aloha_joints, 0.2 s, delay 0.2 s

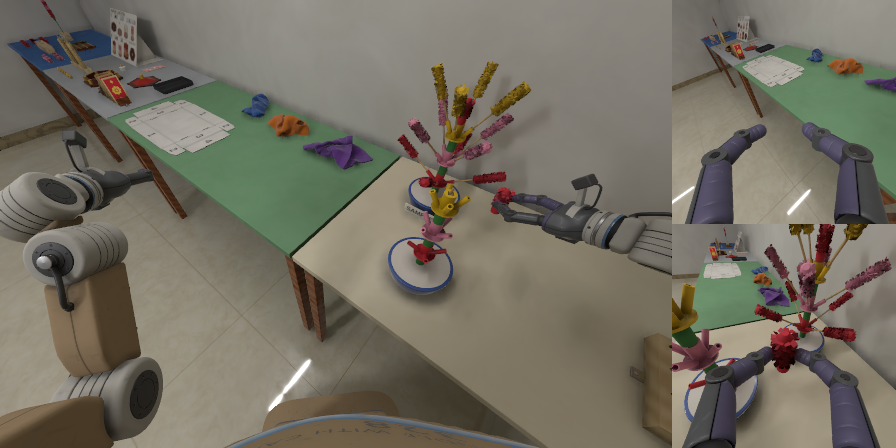R joints 0 37 37 113 -71 -15 145, 458 -415 238, 85 33 -41, 37 -93 1, 22, tips 0 -20 146, 0 19 146. L joints 26 0 5 116 28 -75 57, 564 378 295, 88 18 -44, 15 -98 -10, 41, tips 0 29 146, 0 -28 147. Torso joints 496. Base. Head -6 49. Camera 98 -9 623, 66 -7 -75, -10 -99 0
[0.454, -0.002, 0.090, 2.027, 0.494, -1.311, 0.995, 0.32, 0.000, 0.029, 0.146, 0.000, -0.028, 0.147, 0.001, 0.638, 0.649, 1.977, -1.243, -0.260, 2.528, 0.17, 0.000, -0.020, 0.146, 0.000, 0.019, 0.146, 0.496, 0.000, 0.000, 0.000, -0.100, 0.849]

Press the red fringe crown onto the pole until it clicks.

[0.456, -0.002, 0.091, 2.024, 0.495, -1.311, 0.994, 0.33, 0.000, 0.029, 0.146, 0.000, -0.029, 0.147, -0.134, 0.972, 0.686, 2.073, -1.212, 0.190, 2.713, 0.06, 0.000, -0.010, 0.143, 0.000, 0.006, 0.142, 0.496, 0.000, 0.000, 0.000, -0.102, 0.850]
